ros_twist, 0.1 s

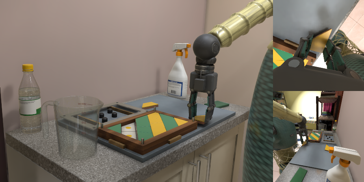R 446 -38 50, -1 0 -100, -89 -45 0, 43. Camera -199 655 339, 81 -54 -23, -54 -84 3

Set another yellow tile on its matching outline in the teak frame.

twist: {linear: {x: 0.023, y: 0.073, z: 0.130}, angular: {x: 0.02, y: -0.01, z: 0.43}}
gripper: {position: 0.033}
